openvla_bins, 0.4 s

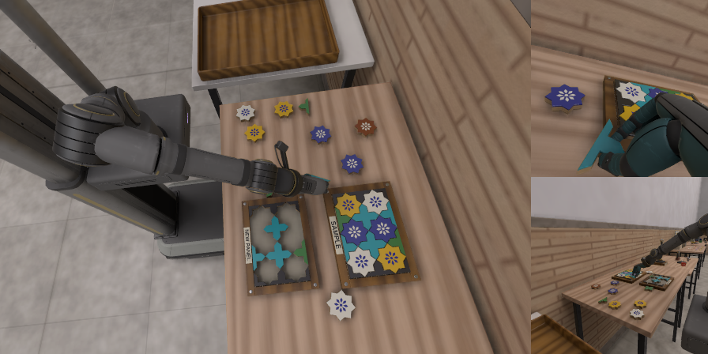R 138 16 716, 24 -2 97, 93 30 -22, 6, tips 13 26 104, 13 52 105, 6 37 53. Base. Camera 1586, -8 -40 -91

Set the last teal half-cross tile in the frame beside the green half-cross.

115 149 121 132 150 180 0 128 128 128 128 128 128 128 128 128 128 128 128
